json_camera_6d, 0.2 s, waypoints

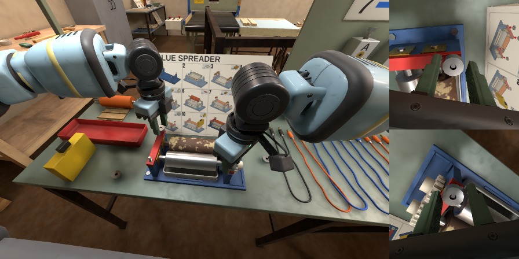R 94 89 362, 1 69 72, -75 48 -45, 35. L -111 -9 456, -1 69 72, 40 -66 64, 35. Base. Head 6 46. Camera 431, 0 -70 -72
{"right": {"position": [0.094, 0.089, 0.362], "rotation": [0.663, 0.538, -0.520, -0.749, 0.482, -0.455], "gripper": 0.035}, "left": {"position": [-0.111, -0.009, 0.456], "rotation": [-0.915, -0.295, 0.275, 0.403, -0.656, 0.638], "gripper": 0.035}, "base": [0.000, 0.000, 0.000], "head": [0.100, 0.800]}

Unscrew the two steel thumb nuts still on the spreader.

{"right": {"position": [0.095, 0.090, 0.362], "rotation": [0.242, 0.705, -0.666, -0.970, 0.178, -0.164], "gripper": 0.035}, "left": {"position": [-0.111, -0.008, 0.456], "rotation": [-0.625, -0.562, 0.542, 0.780, -0.444, 0.441], "gripper": 0.035}, "base": [0.000, 0.000, 0.000], "head": [0.099, 0.800]}
